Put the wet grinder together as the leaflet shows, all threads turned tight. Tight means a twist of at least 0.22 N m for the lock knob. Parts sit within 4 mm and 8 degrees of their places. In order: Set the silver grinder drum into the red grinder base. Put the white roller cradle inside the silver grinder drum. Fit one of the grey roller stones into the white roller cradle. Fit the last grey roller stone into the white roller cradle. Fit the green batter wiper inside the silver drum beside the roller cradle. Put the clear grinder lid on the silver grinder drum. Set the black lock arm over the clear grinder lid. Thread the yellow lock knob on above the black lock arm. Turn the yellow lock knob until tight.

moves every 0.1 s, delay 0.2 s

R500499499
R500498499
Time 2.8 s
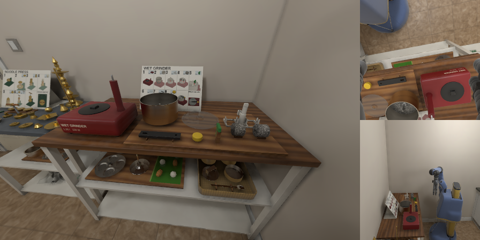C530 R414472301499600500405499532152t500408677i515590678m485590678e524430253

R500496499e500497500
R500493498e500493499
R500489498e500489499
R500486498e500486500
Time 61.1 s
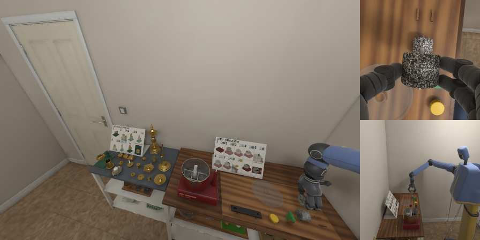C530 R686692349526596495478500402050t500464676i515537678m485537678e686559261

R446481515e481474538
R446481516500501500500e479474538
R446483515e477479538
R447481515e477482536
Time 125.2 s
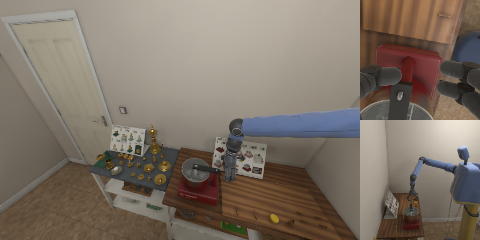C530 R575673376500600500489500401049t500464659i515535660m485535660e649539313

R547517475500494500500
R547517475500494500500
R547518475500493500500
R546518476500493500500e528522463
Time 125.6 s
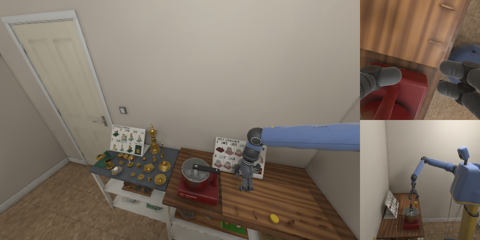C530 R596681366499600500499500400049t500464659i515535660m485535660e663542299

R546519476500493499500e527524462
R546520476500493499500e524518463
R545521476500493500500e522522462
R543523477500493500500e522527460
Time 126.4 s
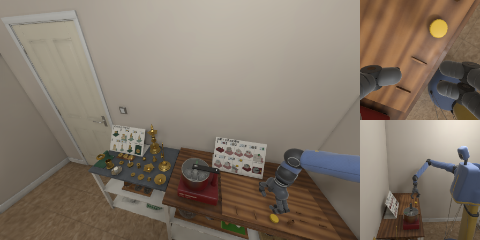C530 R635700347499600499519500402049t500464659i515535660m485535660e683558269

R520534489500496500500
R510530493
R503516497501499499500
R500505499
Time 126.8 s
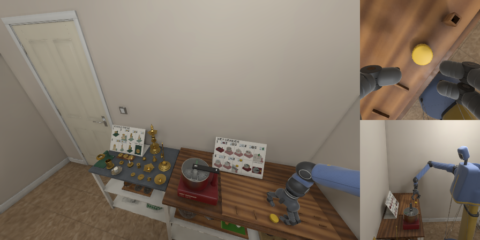C530 R648714341499600499527500404049t500464659i515535660m485535660e686567260

hold
hold
hold
R498509500
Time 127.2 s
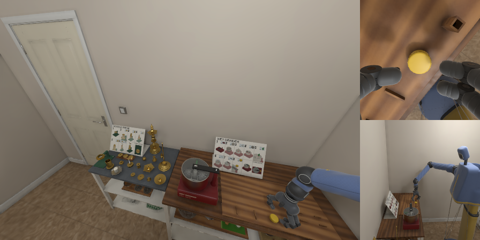C530 R649719340500600500528500404049t500464659i515535660m485535660e686570260

R497519501
R497524501
R498521501
R498517499
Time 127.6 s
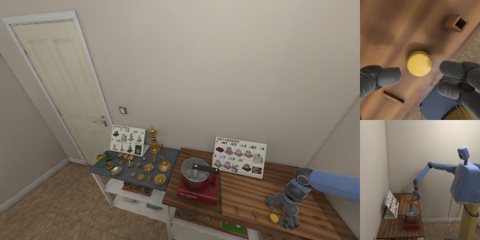C530 R649723341500600500528500404049t500464659i515535660m485535660e685572262

R499513499
R499509499
R498508499
R498504500
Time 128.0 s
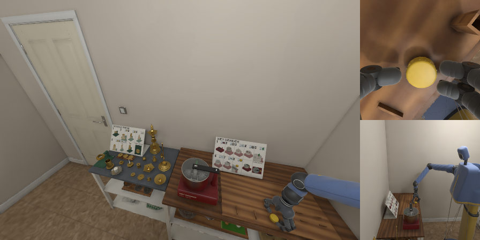C530 R649732341500600500528500404049t500464659i515535660m485535660e684577264

R499501500500500499500
R499498500
hold
hold
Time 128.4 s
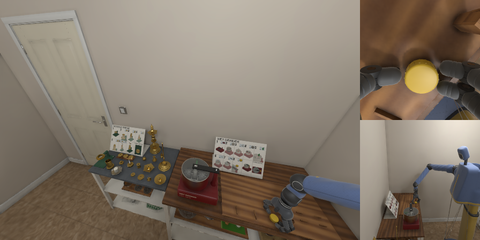C530 R649734341500600500528500404049t500464659i515535660m485535660e683579265

hold
hold
R500498499
hold
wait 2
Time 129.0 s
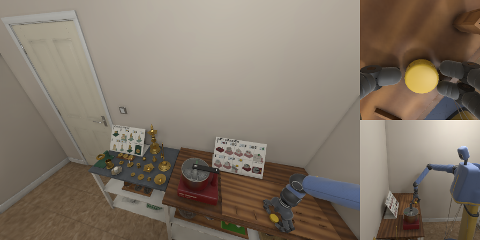C530 R649734341500600500528500404049t500464659i515535660m485535660e683578265

Rt500505499i500495500m500495500
hold
Ri500495500m500495500
Rt500506500i500495500m500495500
Ri500495500m500495500
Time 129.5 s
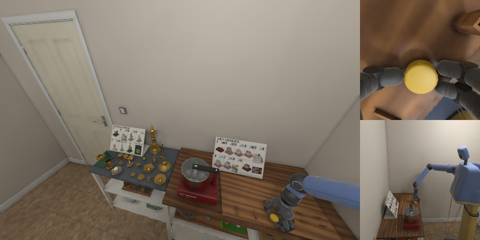C530 R649734341500600500528500404041t500468658i515531660m485531660e683578265

Rt500499500i500495500m500501500
Rt500500499i500499499m500498499
Rt500504498i500497498m500496498
Rt500507497i500497498m500495498
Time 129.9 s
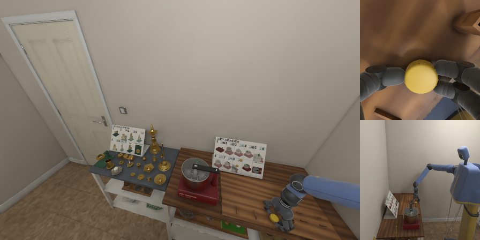C530 R649734341500600500528500404037t500469659i515527660m485529660e683578265

Rt500506498
R499493500t500506498i500496499m500495499
R498485500
R495477501500497500500e502487499
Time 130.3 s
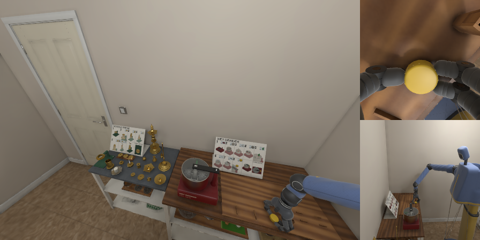C530 R649734341500600500528500404035t500470658i515527660m485528660e683578265

R489472504500493500500t500506498i500495498m500494498e500485504
R483470508500489500500e498483509
R477471511500485500500t500507498e496485513
R474474512499481500500
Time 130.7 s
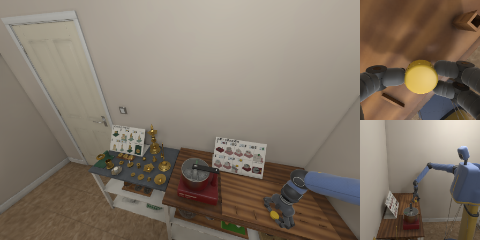C530 R646725342500600500534500406035t500470658i515527660m485528660e684574264

R471476513499480500500
R471477514500481500500t500508497i500494498m500493497
R471477514500481501500i500493498m500492497
R471477514500481501500
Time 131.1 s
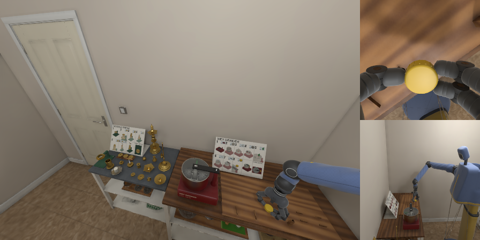C530 R636715347501600500558500418035t500471658i515527660m485528660e682567271

R471478513499481500500
R471478514500481500500e488485523
R471478515500481500500
R470478514500481500500
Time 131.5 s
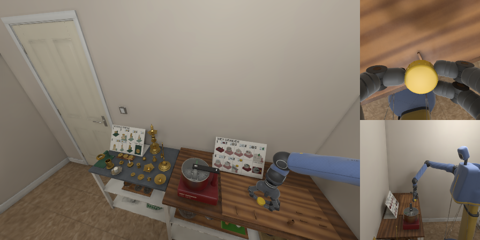C530 R624706353500600500578500437034t500471658i515527660m485528660e678562279

R470478514500481501500
R471478513500481501500
R472478514500481500500
R470478514499481500500
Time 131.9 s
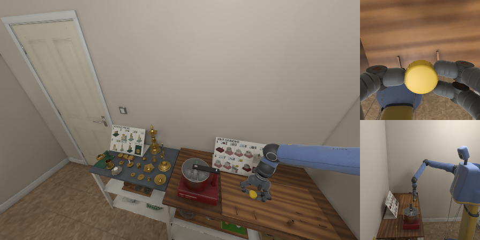C530 R612698359500600500592500461034t500471658i515527660m485528660e673556287

R470478514499481500500
R470478514500481500500e481484522
R471478514500481500500
R471478514500481500500
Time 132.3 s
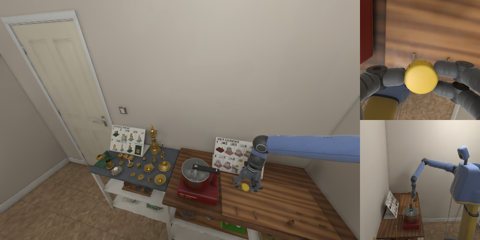C530 R600689365500600500599500488034t500471658i515527660m485528660e666550296

R471477513500481501500
R471478514500481501500
R471478514500481500500
R470479514500481500500
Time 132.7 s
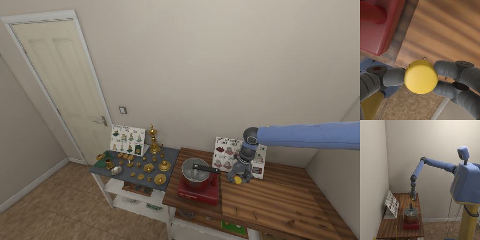C530 R590681370500600500599500512034t500471658i515527660m485528660e658542304

R470478514500481500500
R471478514500481500500e478483517
R470478514500481500500e477484517
R471481513500482501500e477486516
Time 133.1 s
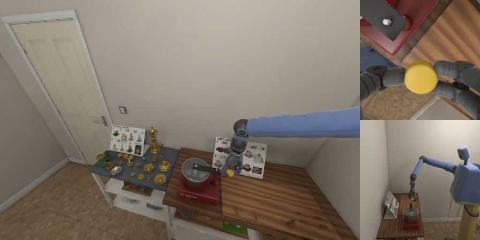C530 R577671377500600500591500542034t500471658i515527660m485528660e649536312

R473487512500485500500e479492515
R480493509500489500500e484497512
R489497504
R497498501
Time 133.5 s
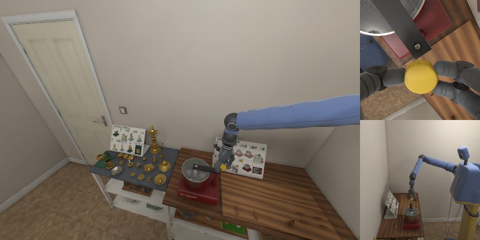C530 R566665382500600500578500563034t500471658i515527660m485528660e640529318

hold
hold
R493502504
R488505509
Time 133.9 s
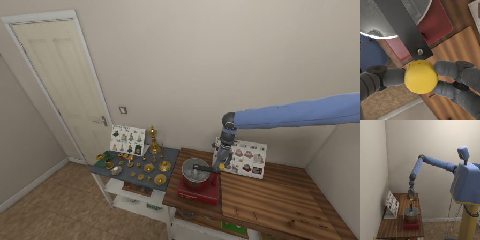C530 R565665383500600500576500565034t500471658i515527660m485528660e638529320

R488508510
R491510507
R495509503501500500500
R497506499
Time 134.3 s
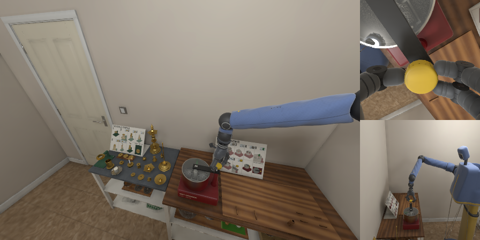C530 R561668386500600500576500565034t500471658i515527660m485528660e634531323

R499504498
R499505499
R498505500
R498505499500501500500
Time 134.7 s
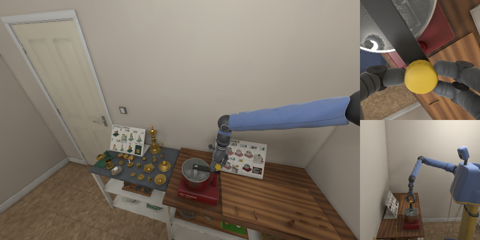C530 R561671386500600501576500565034t500471658i515527660m485528660e633534324

R498503499500508500500
R499500500500517499500
R498498501500532499500
R498498501500544499500
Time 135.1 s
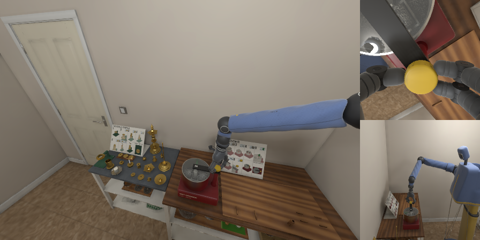C530 R561673386500600500581500559034t500471658i515527660m485528660e634536324

R499498501501551500500e507518498
R499499501501553499500
R499498501500553499500
R499498501500553499500
